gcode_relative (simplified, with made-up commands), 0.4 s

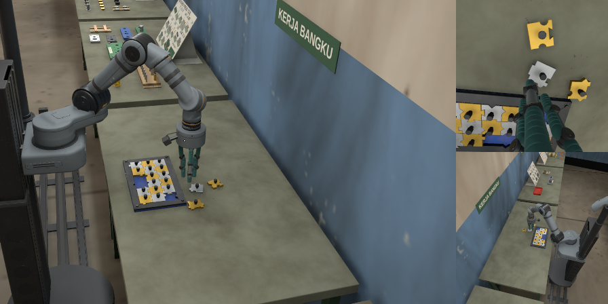R 507 -122 51, -2 1 -100, 81 -59 -2, 29. Base. Camera 218 -1612 1074, 24 82 -52, 97 -24 6

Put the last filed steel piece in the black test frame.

G91 G1 X22.1 Y-12.0 Z-10.5 A-0.1 B0.2 C10.2 S29.0
